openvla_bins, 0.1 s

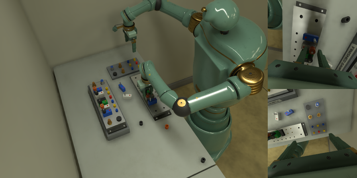R -22 -280 1425, 5 66 75, -39 -68 62, 110. L 82 29 1342, 6 66 75, -92 33 -22, 36. Camera 1920, -5 -66 -75

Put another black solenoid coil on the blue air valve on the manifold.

128 128 128 128 128 128 255 129 125 121 128 128 128 82
